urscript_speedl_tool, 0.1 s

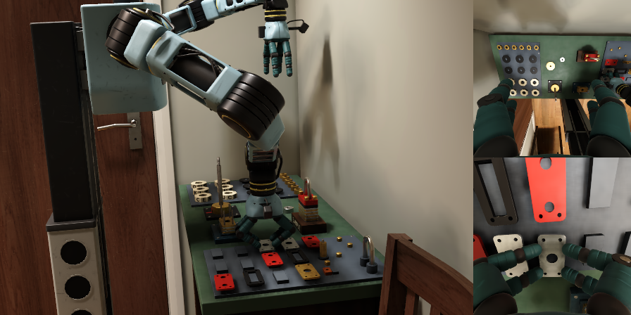R 41 494 1277, 0 100 0, -100 0 -8, 24, tips 19 -20 109, 19 20 109, -19 20 109, -19 -20 109. L 108 113 1636, 0 100 0, 14 0 -99, 112, tips 19 66 131, 19 -66 131, -19 -66 131, -19 66 131. Base. Camera 1305, -1 21 98, 100 5 0

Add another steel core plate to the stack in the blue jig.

speedl(in_tool([-0.070, 0.035, -0.070, 0.00, 0.00, 0.00]), a=5) # right
rq_move(235) # right
set_thumb([0.000, 0.000, 0.000]) # right
set_index([0.000, -0.011, 0.000]) # right
set_middle([0.000, -0.010, 0.000]) # right
set_ring([0.000, 0.011, 0.000]) # right
speedl(in_tool([0.000, 0.000, 0.000, 0.00, 0.00, 0.00]), a=5) # left
rq_move(0) # left
set_thumb([0.000, 0.000, 0.000]) # left
set_index([0.000, 0.000, 0.000]) # left
set_middle([0.000, 0.000, 0.000]) # left
set_ring([0.000, 0.000, 0.000]) # left
set_base([0.000, 0.000, 0.00])
